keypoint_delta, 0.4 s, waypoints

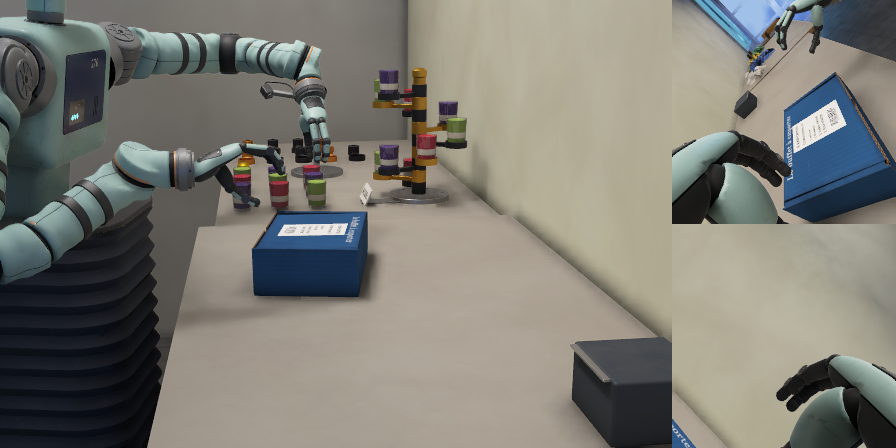R -114 278 1357, 77 62 13, 61 -78 10, 51, tips 13 7 104, 18 70 105, 3 70 105. L -45 286 1660, 3 100 -8, -32 9 95, 51, tips 13 -8 105, 18 -71 105, 3 -71 105. Base. Camera 464, 0 25 97, 100 2 0

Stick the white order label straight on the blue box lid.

R499498487503495503496501504t499500500i500500500m500500500 L499498512496500503503499496t500500500i500500500m500500500 B500500500
